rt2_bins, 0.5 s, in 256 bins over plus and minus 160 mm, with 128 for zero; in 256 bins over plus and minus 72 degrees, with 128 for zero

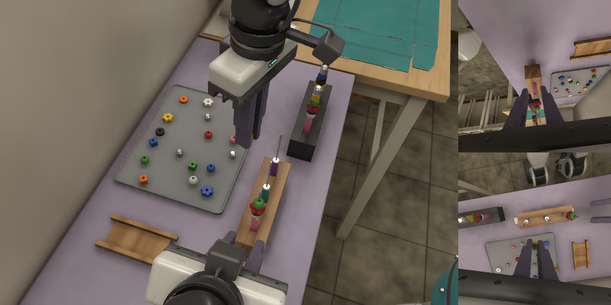R 421 -232 148, 0 0 -100, 37 93 0, 12. L 384 -72 111, -5 -70 -71, 100 -7 -1, 28. Base. Camera 355 151 605, 14 -59 -79, -96 -27 3

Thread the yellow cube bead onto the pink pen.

0 104 185 159 128 128 164 255 128 128 128 128 128 128 200 128 128 128
